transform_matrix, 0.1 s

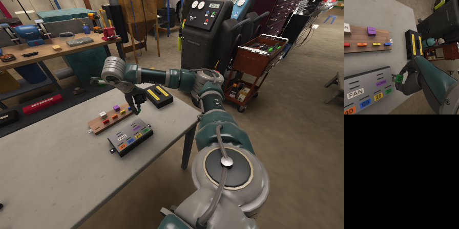R 481 -331 127, -31 16 -94, 47 -83 -30, 13, tips 16 27 124, 16 66 125, 6 45 63, -10 43 56, -22 42 51. Base. Camera 99 -71 549, 39 -57 -72, -82 -57 0
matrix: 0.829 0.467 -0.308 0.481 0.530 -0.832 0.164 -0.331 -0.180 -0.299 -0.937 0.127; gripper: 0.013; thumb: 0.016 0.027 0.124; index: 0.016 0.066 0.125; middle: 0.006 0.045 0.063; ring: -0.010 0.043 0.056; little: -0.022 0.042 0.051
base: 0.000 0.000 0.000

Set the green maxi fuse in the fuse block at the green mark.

matrix: 0.844 0.359 -0.399 0.475 0.438 -0.890 0.126 -0.327 -0.310 -0.281 -0.908 0.126; gripper: 0.000; thumb: 0.017 0.032 0.123; index: 0.016 0.061 0.124; little: -0.021 0.042 0.051
